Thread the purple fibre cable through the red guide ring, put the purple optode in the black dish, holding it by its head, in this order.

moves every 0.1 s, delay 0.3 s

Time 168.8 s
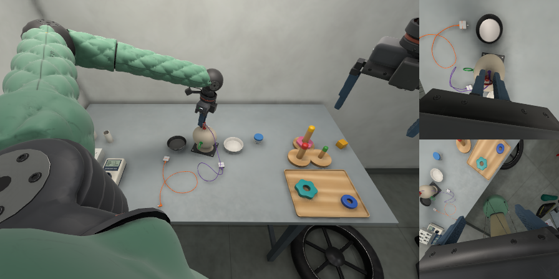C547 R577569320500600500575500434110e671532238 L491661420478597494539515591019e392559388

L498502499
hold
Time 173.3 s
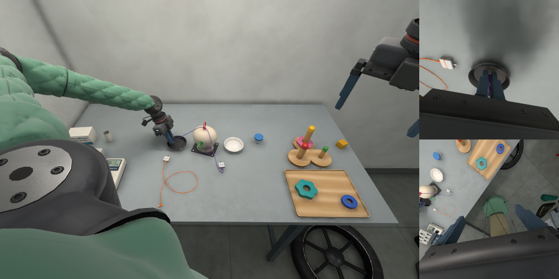C547 R578569320500600500575500434110e672532238 L454696424530594483529508595007e363565366

hold
L500498498
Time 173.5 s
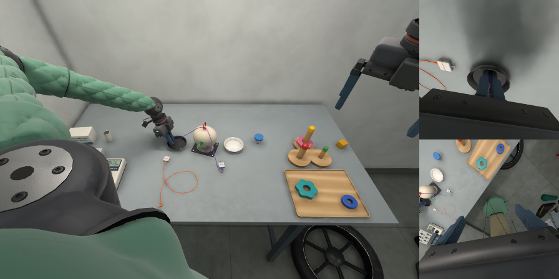C547 R578569320500600500575500434110e672532238 L454697423530594483529508595007e364565367

hold
hold
hold
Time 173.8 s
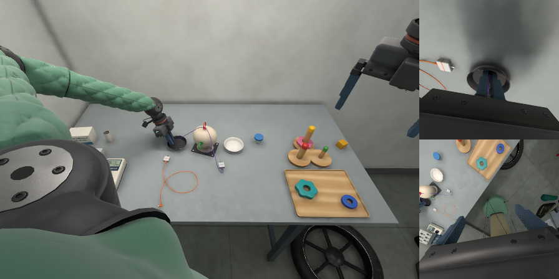C547 R578569320500600500575500434110e672532238 L454698424530594483529508595007e364565367

hold
hold
L499498498500500499509
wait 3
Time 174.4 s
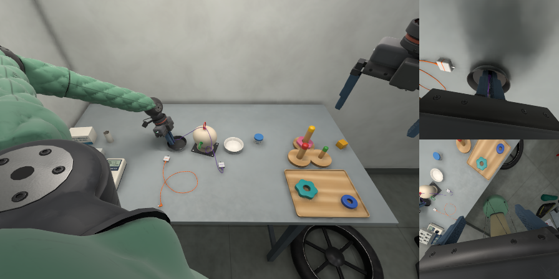C547 R578569320500600500575500434110e672532238 L454698424530594483529508595007e364565367

L500495499
L500491499
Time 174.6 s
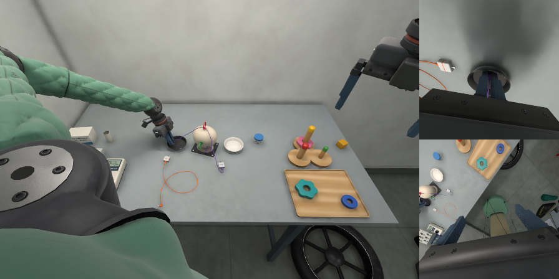C547 R578569320500600500575500434110e672532238 L453698423531593483529508595016e364565367

L499486499
L498481500
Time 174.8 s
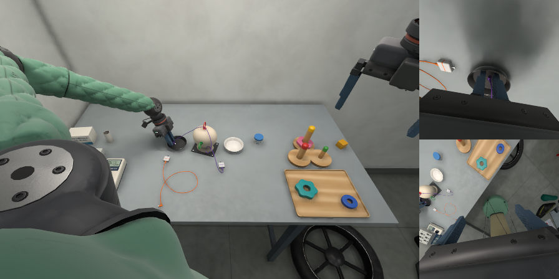C547 R578569320500600500575500434110e672532238 L454698423531593483529508595016e364565367

L497473501500500500534
L496465501
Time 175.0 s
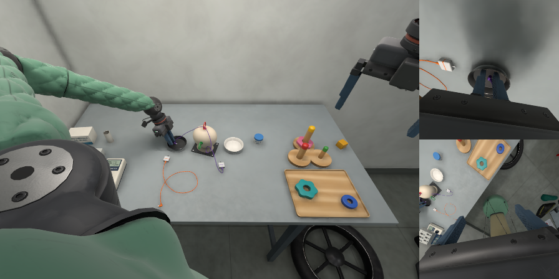C547 R578569320500600500575500434110e672532238 L453696423531593483529508595016e363565366

L494458501
L493452503
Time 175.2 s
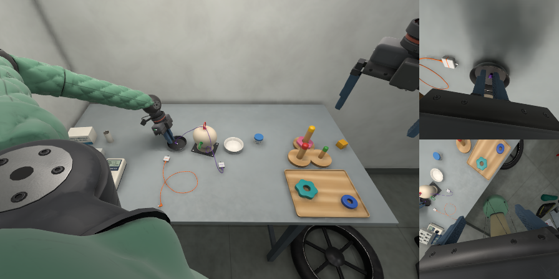C547 R578569320500600500575500434110e672532238 L453693424531594483529508595016e361564364

L493454503
L494463502
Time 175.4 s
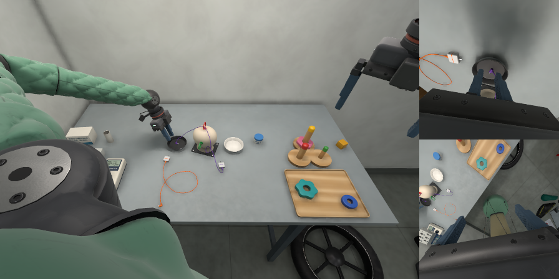C547 R578569320500600500575500434110e672532238 L452686424531593483529508595037e358563361

L497477500e499503496
L500490499
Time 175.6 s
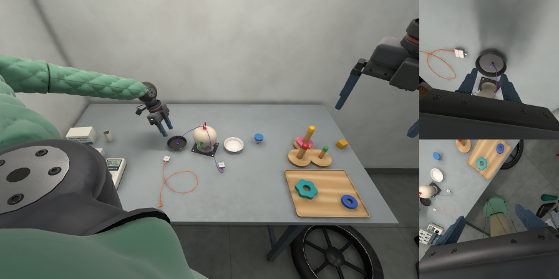C547 R578569320500600500575500434110e672532238 L451676425531594483529508595050e354562357

hold
hold
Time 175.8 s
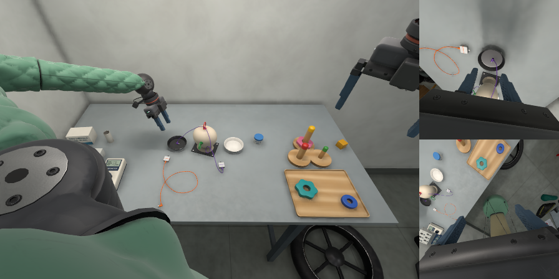C547 R578569320500600500575500434110e672533238 L449668426531594483529508596050e352561354

hold
hold
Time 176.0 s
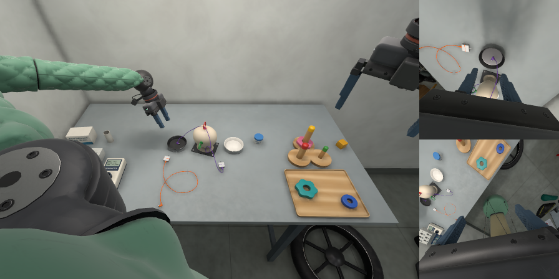C547 R578569321500600500575500434110e672532239 L449666426531593483529508595050e351562353

L500497498
hold
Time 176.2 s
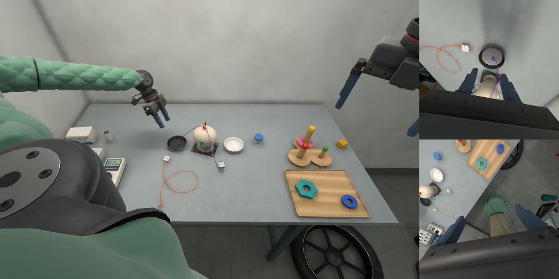C547 R578569320500600500575500434110e672532238 L449666426531593483529508595050e351562353

hold
hold
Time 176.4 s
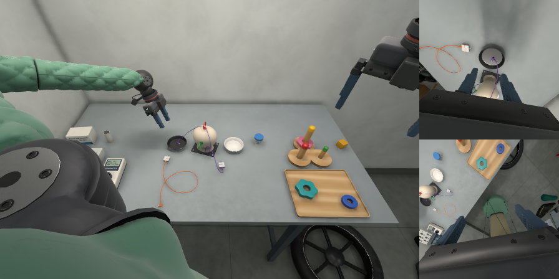C547 R578569320500600500575500434110e672532238 L449666426531593483529508595050e351562353

hold
hold
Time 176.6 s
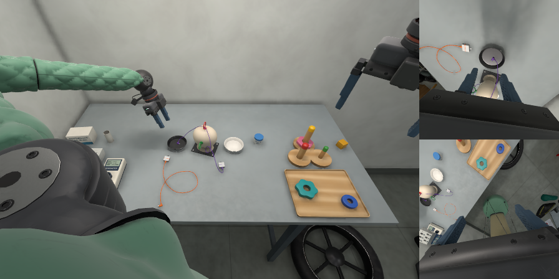C547 R578569320500600500575500434110e672532238 L449666426531593483529508595050e351562353

hold
hold
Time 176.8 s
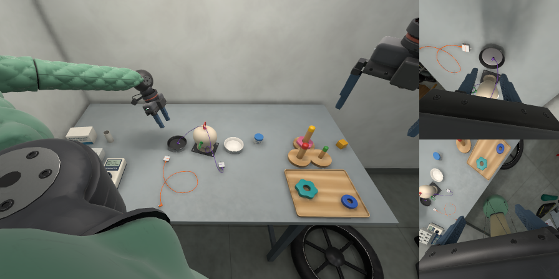C547 R578569320500600500575500434110e672532238 L449666426531593483529508595050e351562353

hold
hold
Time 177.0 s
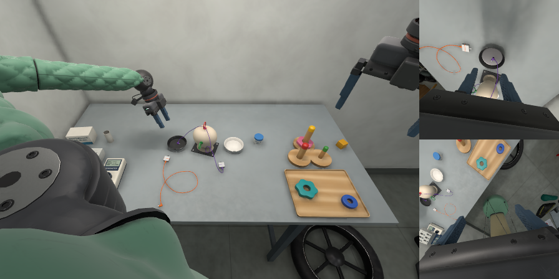C547 R578569320500600500575500434110e672532238 L449666426531593483529508595050e351562353

hold
hold
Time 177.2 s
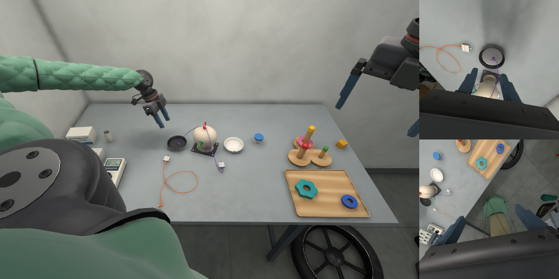C547 R578569320500600500575500434110e672532238 L449666426531593483529508595050e351562353

hold
hold
